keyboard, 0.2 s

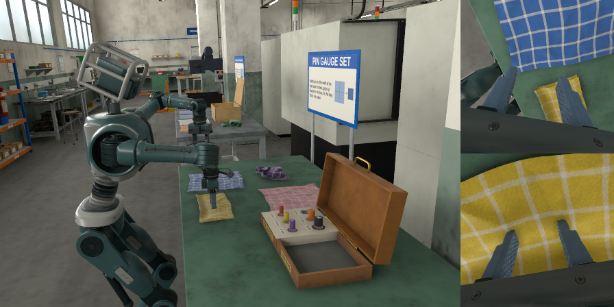R -103 616 1470, 0 100 0, 16 0 -99, 50. L -162 427 1734, -1 100 1, 93 1 -36, 50. Base. Camera 634, -1 26 97, 100 5 0

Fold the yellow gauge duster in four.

R> f3
